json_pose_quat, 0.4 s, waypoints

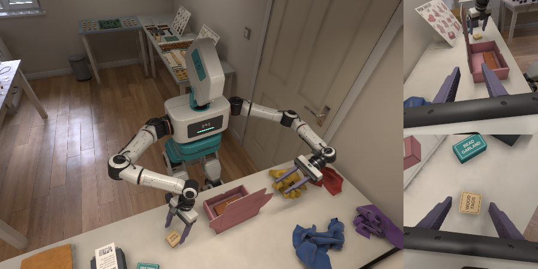R 494 -317 64, 14 -38 -91, -94 -33 -1, 88. L 558 197 194, 0 -91 -42, -100 0 0, 51. Base. Camera 895 -398 1054, -65 32 -69, 43 90 2
{"right": {"position": [0.494, -0.317, 0.064], "rotation": [0.117, 0.798, -0.566, 0.170], "gripper": 0.088}, "left": {"position": [0.558, 0.197, 0.194], "rotation": [0.380, 0.597, -0.596, 0.380], "gripper": 0.051}, "base": [0.000, 0.000, 0.000]}

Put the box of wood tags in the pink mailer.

{"right": {"position": [0.494, -0.320, 0.022], "rotation": [0.118, 0.798, -0.567, 0.170], "gripper": 0.078}, "left": {"position": [0.559, 0.197, 0.194]}}
